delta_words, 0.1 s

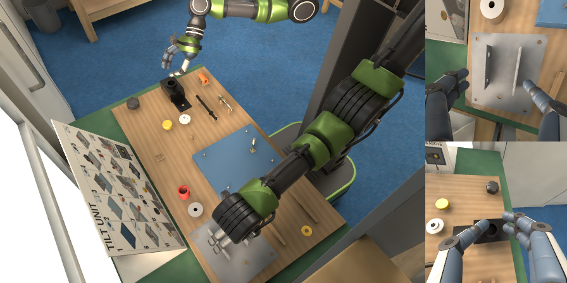R -184 753 822, -68 71 -21, -48 -22 85, 22, tips 0 -20 146, 12 19 147, -12 19 147. L 20 800 235, -27 96 -3, 79 24 57, 91, tips 0 55 145, 12 -53 147, -12 -53 147. Base. Camera 886, -3 83 56, 100 4 0

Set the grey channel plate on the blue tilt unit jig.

R down 3 close 1t500500500i500500500m500500500 L down 3 tipaway 0 open 1t500500501i500500500m500500500 B500500500
